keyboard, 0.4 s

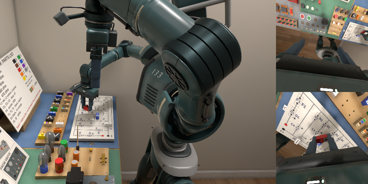R -196 618 966, 0 100 0, -89 0 45, 35. L -81 222 516, 0 100 0, -13 0 99, 110. Base. Camera 724, 6 45 89, 99 -13 0

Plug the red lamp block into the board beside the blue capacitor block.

R> d22 f25 s3 q28 x10
